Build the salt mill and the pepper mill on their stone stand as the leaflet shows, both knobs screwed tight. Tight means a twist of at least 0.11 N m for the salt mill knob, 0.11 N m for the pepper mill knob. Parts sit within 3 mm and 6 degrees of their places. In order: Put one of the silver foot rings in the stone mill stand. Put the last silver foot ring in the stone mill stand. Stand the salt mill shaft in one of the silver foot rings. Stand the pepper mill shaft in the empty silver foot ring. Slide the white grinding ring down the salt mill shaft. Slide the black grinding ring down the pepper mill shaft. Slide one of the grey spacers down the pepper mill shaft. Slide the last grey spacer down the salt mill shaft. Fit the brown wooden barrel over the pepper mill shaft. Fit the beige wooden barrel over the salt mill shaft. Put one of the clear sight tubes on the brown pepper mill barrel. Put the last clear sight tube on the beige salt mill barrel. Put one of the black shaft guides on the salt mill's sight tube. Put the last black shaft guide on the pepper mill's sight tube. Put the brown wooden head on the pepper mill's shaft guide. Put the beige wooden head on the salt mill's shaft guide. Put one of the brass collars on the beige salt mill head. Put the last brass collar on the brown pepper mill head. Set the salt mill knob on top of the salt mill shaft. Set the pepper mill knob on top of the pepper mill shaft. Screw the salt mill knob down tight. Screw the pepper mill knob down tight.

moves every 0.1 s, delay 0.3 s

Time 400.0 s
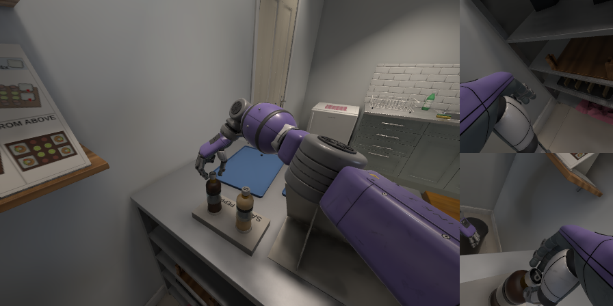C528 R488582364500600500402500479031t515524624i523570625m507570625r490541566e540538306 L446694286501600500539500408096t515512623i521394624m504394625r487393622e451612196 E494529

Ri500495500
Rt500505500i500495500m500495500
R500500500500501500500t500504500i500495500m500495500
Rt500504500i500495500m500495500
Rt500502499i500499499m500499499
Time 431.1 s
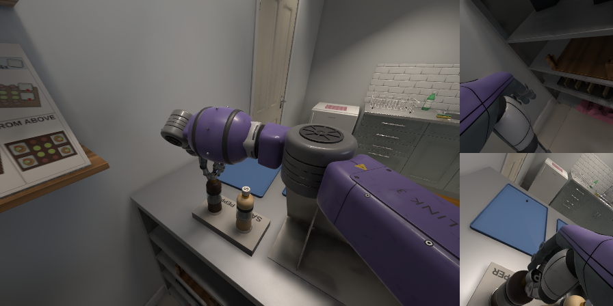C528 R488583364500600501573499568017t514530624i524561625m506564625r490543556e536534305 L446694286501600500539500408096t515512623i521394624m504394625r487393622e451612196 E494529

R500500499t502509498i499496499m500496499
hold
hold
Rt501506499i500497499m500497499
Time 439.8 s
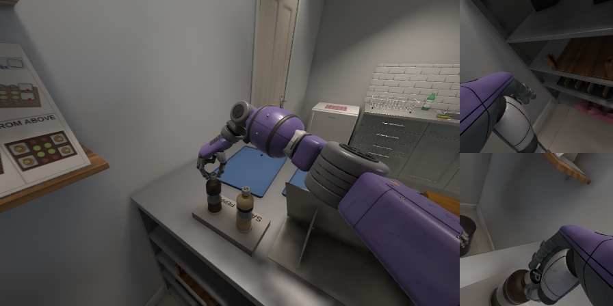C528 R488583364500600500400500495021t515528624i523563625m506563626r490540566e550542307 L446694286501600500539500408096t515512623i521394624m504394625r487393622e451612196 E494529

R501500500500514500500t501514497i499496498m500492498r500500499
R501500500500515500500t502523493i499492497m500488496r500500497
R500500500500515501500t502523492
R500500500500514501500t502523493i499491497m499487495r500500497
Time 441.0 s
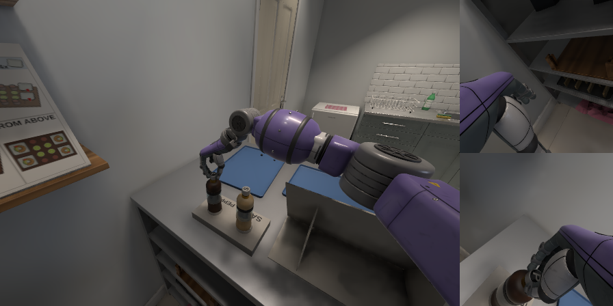C528 R488583363500600500414500550016t515530624i524559625m506562626r490541558e566541305 L446694286501600500539500408096t515512623i521394624m504394625r487393622e451612196 E494529

R501500500500515500500
R500500500500515500500r499501499
R500500500500514500500t502527490
R499499500500514500500
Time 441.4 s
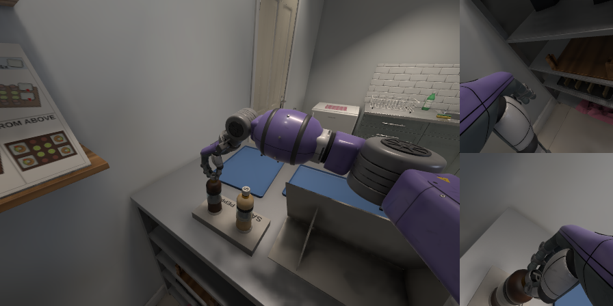C528 R488583364500600500425500566016t516530624i524560625m505562626r490542556e567539305 L446694286501600500539500408096t515512623i521394624m504394625r487393622e451612196 E494529

R500500500500514500500
R500500500500515500500t503527489m500483492
R500500500500515500500
R500500500500514500500
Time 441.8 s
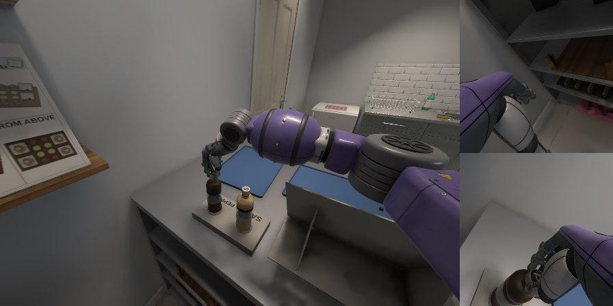C528 R488583363500600500442500582016t515530624i524559625m505562626r489543556e567537305 L446694286501600500539500408096t515512623i521394624m504394625r487393622e451612196 E494529

R500500500500511499500
R500500500500507499500
R500499500500505500500
R500499500500505500500
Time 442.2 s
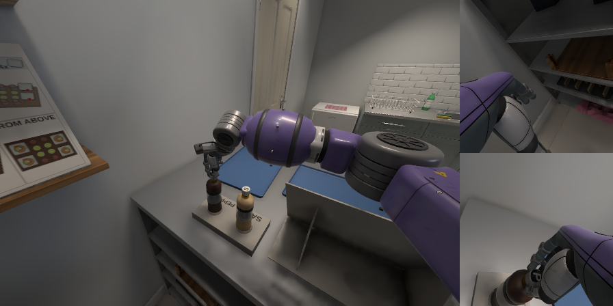C528 R488583364500600500459500591015t513531624i524559625m505562626r489543556e565537305 L446694286501600500539500408096t515512623i521394624m504394625r487393622e451612196 E494529

R500500500500505500500
R500499500500505500500t507526490i497489496m500482491
R500499500500505500500e497495500
R500500500500505500500
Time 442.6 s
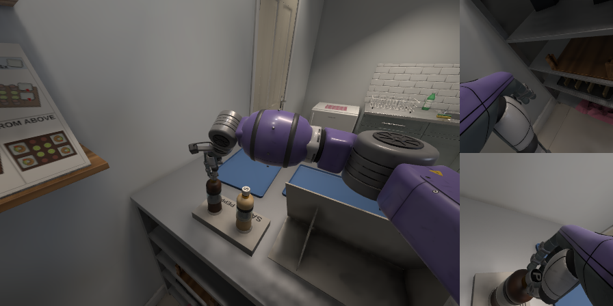C528 R488583364500600500466500594015t512531624i524559625m505562626r489543556e564536306 L446694286501600500539500408096t515512623i521394624m504394625r487393622e451612196 E494529

R501499500500505500500
R500500500500499500500 L500500500
hold
hold
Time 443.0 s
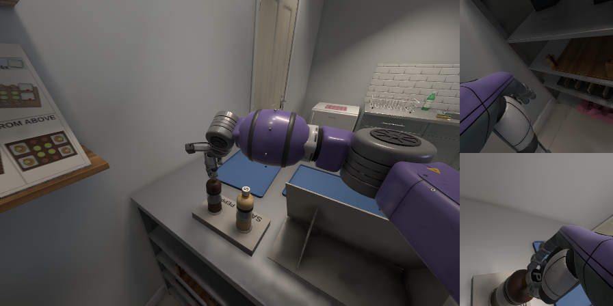C528 R488583364500600500472500596015t512531624i524559625m504562625r489543556e563535306 L446694286501600500539500408096t515512623i521394624m504394625r487393622e451612196 E494529

Rt508526490i497488496
hold
R500500500500501500500
R501500500500503500500
R500500500500505500500
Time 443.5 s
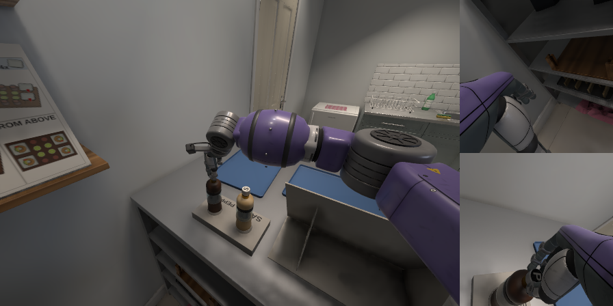C528 R488583364500600500470500595015t513531624i524560625m503561625r489543556e563536306 L446694286501600500539500408096t515512623i521394624m504394625r487393622e451612196 E494529

R500500500500506500500
R500500500500506500500
R500500500500506500500
R500500500500506500500
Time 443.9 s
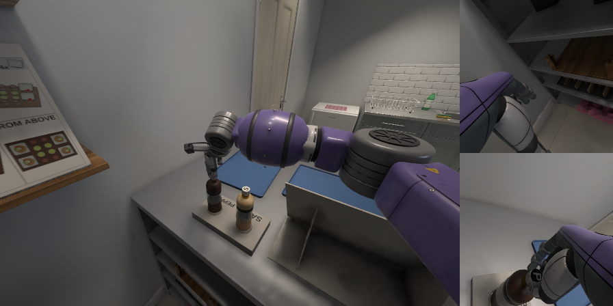C528 R488583364500600501475499597015t513531624i524560625m503561625r489543556e562536306 L446694286501600500539500408096t515512623i521394624m504394625r487393622e451612196 E494529

hold
hold
R501500500500503500500
R501500500500505500500
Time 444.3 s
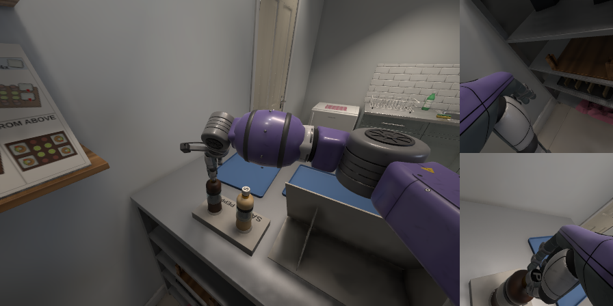C528 R488583364500600501482499598015t513531624i524559625m503561625r489543556e561535306 L446694286501600500539500408096t515512623i521394624m504394625r487393622e451612196 E494529

R500500500500506499500
R500500500500506499500t509527490i497487495m502482491
R500500500500504500500
hold
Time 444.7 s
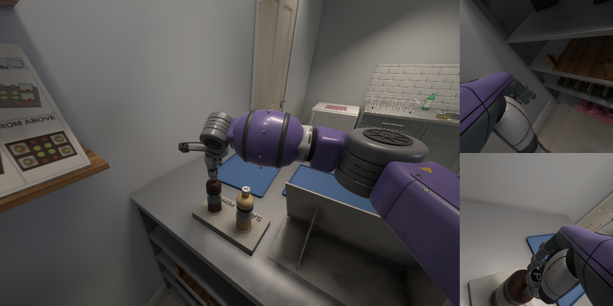C528 R488583364500600501488499599015t513531624i524559625m503561625r489543556e560535306 L446694286501600500539500408096t515512623i521394624m504394625r487393622e451612196 E494529

Rm499483491
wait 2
R500500500500503500500
R500500500500505500500
R500500500500506500500
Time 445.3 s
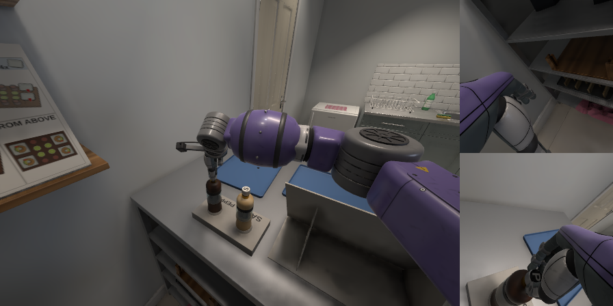C528 R488583364500600501491499600016t513530624i523560625m506562625r489543556e559535306 L446694286501600500539500408096t515512623i521394624m504394625r487393622e451612196 E494529

R500500500500506500500t510528489
R500500500500506500500
R500500500500506500500
hold
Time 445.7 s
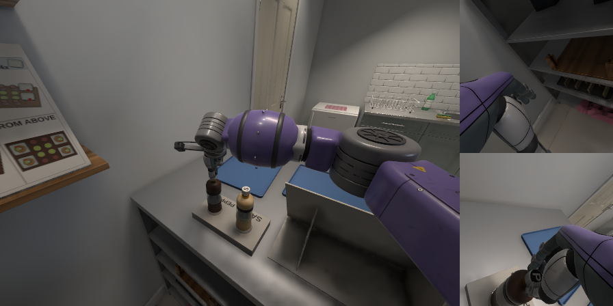C528 R488583364500600501497499600016t513530624i523560625m506562625r489543556e558535306 L446694286501600500539500408096t515512623i521394624m504394625r487393622e451612196 E494529

hold
R500500500499504500500
R500500500500506500500
R500500500500505499500t511528489m499482491
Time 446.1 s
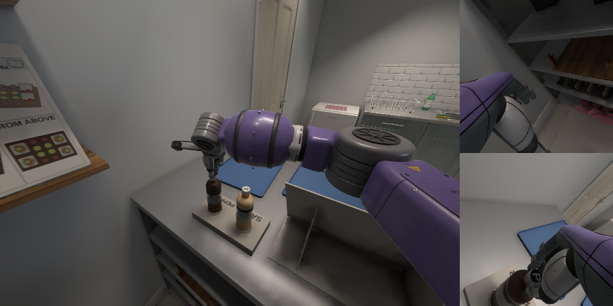C528 R488583364500600501502499600016t513530624i523560625m506562625r489543556e557535307 L446694286501600500539500408096t515512623i521394624m504394625r487393622e451612196 E494529

hold
R501500500500501500500
hold
hold
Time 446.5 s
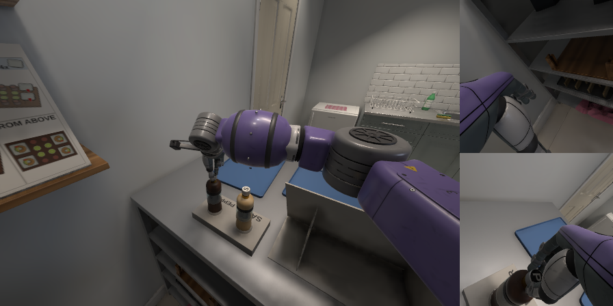C528 R488583364501600500508500600015t513530624i523559625m504562625r489543556e555535307 L446694286501600500539500408096t515512623i521394624m504394625r487393622e451612196 E494529

R500500500500494500500e505496500
R500500500500488500500
R500499499500486500500
R500499500500485500500
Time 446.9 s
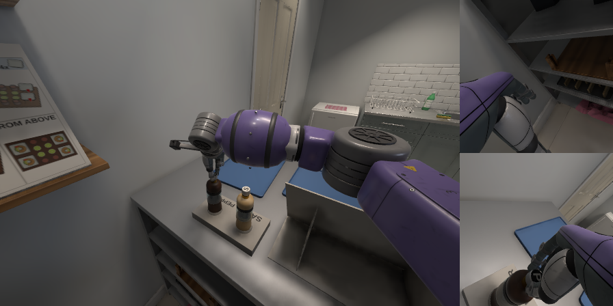C528 R488583364500600501508499600015t513530624i523559625m503561625r489543556e555535307 L446694286501600500539500408096t515512623i521394624m504394625r487393622e451612196 E494529

R500500500500485500500
R500500500500486500500
R500499500500486500500t504527489
R500499500500486500500
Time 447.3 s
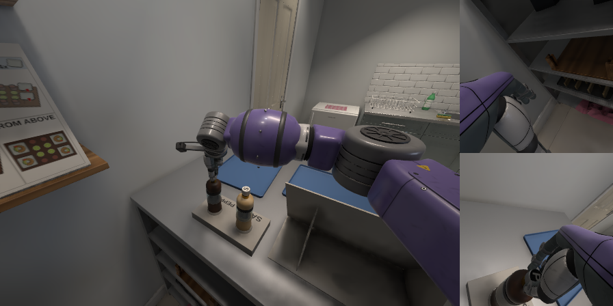C528 R488583363501600501484499599015t518530624i523560625m503559625r489543556e561535306 L446694286501600500539500408096t515512623i521394624m504394625r487393622e451612196 E494529

R500499500500491501500t500527490i498485494m502486492
hold
R500499499500500500500t497526490i498484494
Rt495519494i498487496m501491495
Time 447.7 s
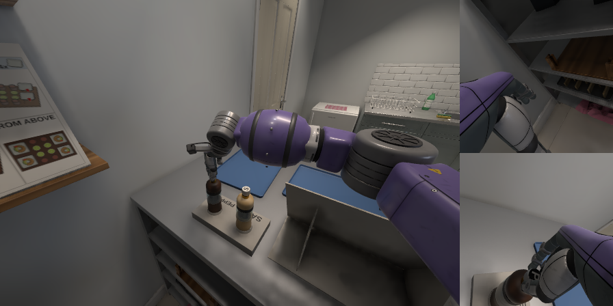C528 R488583363501600501464499593014t522531624i523561626m503557624r489543556e564536305 L446694286501600500539500408096t515512623i521394624m504394625r487393622e451612196 E494529

R499500500t494519494i497488496m501492495
Rt494519494
Rt495519494
hold
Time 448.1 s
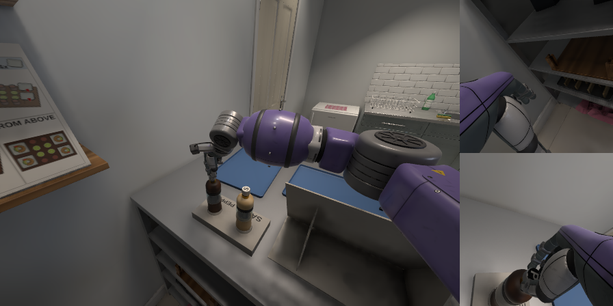C528 R488583363500600501463499593015t521530624i524561626m505558625r489543556e564536305 L446694286501600500539500408096t515512623i521394624m504394625r487393622e451612196 E494529

Rt498517495i498490497m500491496
Rt499507499i499496499m500496499
Rt501500500i500501500m500501500
Rt500499500
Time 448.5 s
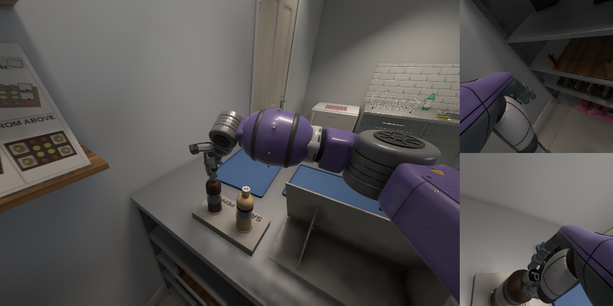C528 R488583363500600501463499593016t518529625i523561626m505560625r489543556e564536306 L446694286501600500539500408096t515512623i521394624m504394625r487393622e451612196 E494529

Rt500499500i500502500m500502500
Rt500498500i500502500m500502500
Rt500496500i500505500m500505500
R500496500t498491499i500511499m501512499r500498505
R500490500t498494500i500508500m501510500r500499505
R501480499m501506500r501499505
R502472498t498500500r501499505e501483499
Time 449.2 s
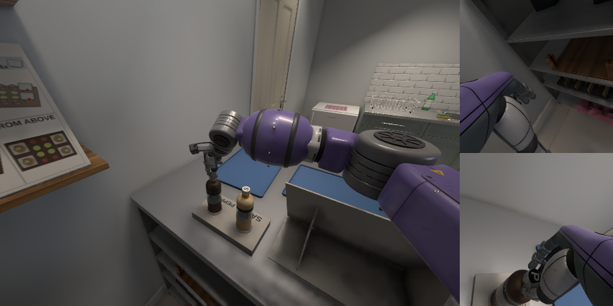C528 R488583363500600501463499593023t518526625i524565626m505564625r489543556e564536306 L446694286501600500539500408096t515512623i521394624m504394625r487393622e451612196 E494529

R507468494500501500500r500499505e506480497
R514470488499503500500r500499504
R525474480499508500500
R534480474500512500500
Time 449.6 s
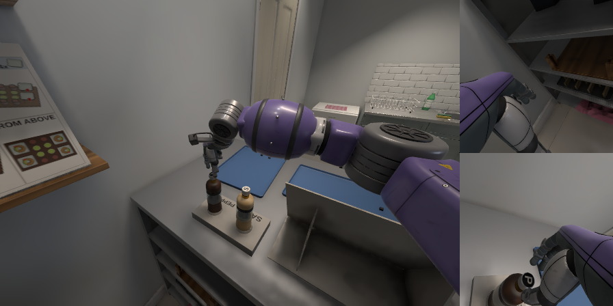C528 R489573363500600501463499593038t516520625i524573626m506573625r490541563e566530305 L446694286501600500539500408096t515512623i521394624m504394625r487393622e451612196 E494529

R540481470500515500500
R541482469499516500500
R541483468499517499500e530486484
R540483469499516499500e529486482
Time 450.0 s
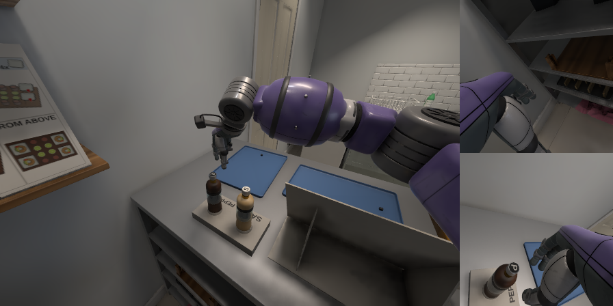C528 R500563354500600501476499597038t515521625i524573626m506573625r490540566e578525301 L446694286501600500539500408096t515512623i521394624m504394625r487393622e451612196 E494529

R540483469499516499500
R541483469499516500500
R538485471499514500500
R533486474499511499500
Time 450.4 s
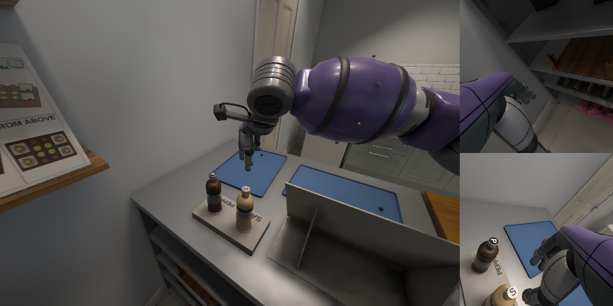C528 R516556342500600501497499600038t515521625i524573626m506573625r490540566e588521295 L446694286501600500539500408096t515512623i521394624m504394625r487393622e451612197 E494529

R527489479499507499500
R522491483
R515494489499501500500
R509496493
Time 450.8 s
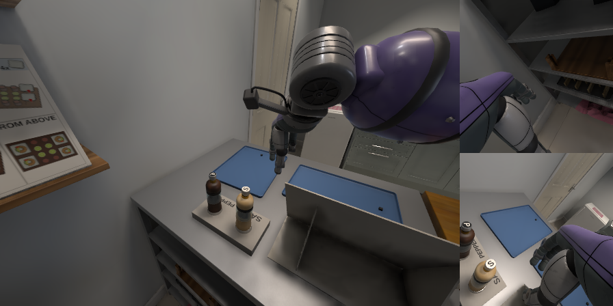C528 R531550330500600501517499599038t515521625i524573626m506573625r490540566e599519287 L446694287501600500539500408096t515512623i521394624m504394625r487393622e451612197 E494529

R504498497
hold
hold
hold
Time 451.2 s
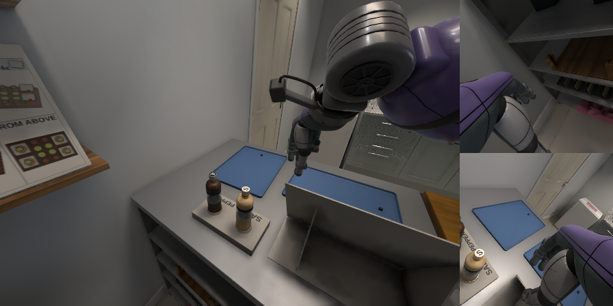C528 R539547325500600501520500598038t515521625i524573626m506573625r490540566e605519282 L446694287501600500539500408096t515512623i521394624m504394625r487393622e451612197 E494529

hold
hold
hold
hold
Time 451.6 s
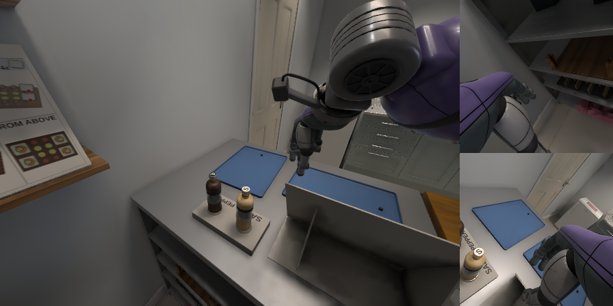C528 R539547324500600500520500598038t515521625i524573626m506573625r490540566e605519282 L446694287501600500539500408096t515512623i521394624m504394625r487393622e451612197 E494529

hold
hold
hold
hold
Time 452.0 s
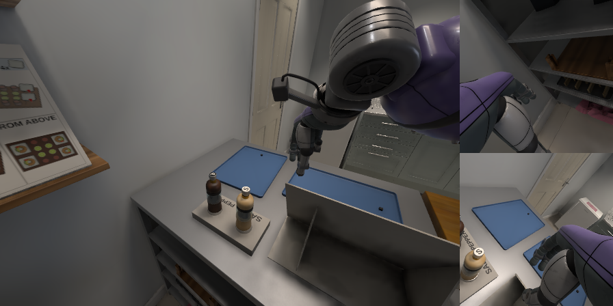C528 R539547324500600500520500598038t515521625i524573626m506573625r490540566e605519282 L446694287501600500539500408096t515512623i521394624m504394625r487393622e451612197 E494529

done
